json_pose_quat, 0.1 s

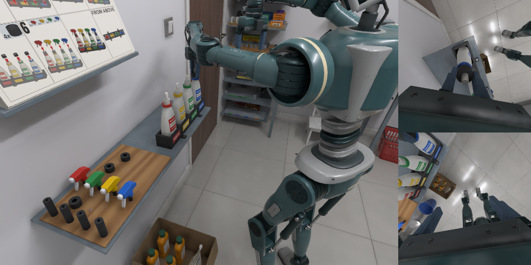R 411 68 356, 0 0 -100, 0 -100 0, 110. L 634 204 200, -1 0 -100, -100 -9 1, 34. Base. Camera -356 733 611, 72 -40 -56, -48 -87 1
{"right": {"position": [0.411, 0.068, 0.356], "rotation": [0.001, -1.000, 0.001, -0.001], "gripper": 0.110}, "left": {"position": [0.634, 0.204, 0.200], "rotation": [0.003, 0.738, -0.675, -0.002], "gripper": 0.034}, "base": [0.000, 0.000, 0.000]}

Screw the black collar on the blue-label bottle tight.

{"right": {"position": [0.411, 0.069, 0.355]}, "left": {"position": [0.635, 0.205, 0.199], "rotation": [-0.003, 0.560, -0.828, -0.002], "gripper": 0.026}}
